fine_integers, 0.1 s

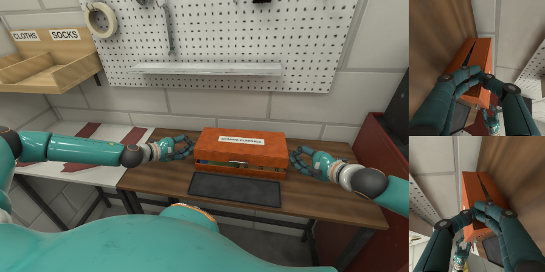R 542 -275 93, 77 50 -39, -33 -21 -92, 0, tips 0 -5 144, 12 4 146, -12 5 147. L 570 92 92, 72 -58 -39, 30 -25 92, 0, tips 0 6 144, 12 -2 146, -12 -3 146. Base. Camera -12 -92 596, 78 17 -61, 16 -98 -7
54203,-27518,9325,-17822,9689,-6408,0,0,-508,14444,1152,382,14611,-1151,450,14662,57024,9237,9245,18235,8696,5801,0,0,644,14426,1151,-216,14596,-1151,-297,14580,0,0,0

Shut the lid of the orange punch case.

53924,-27245,8468,-17815,9699,-6356,6,0,-495,14403,1151,309,14587,-1151,163,14546,56714,8848,8368,18311,8687,5754,0,0,556,14362,1152,-221,14541,-1152,-122,14572,3,-6,0
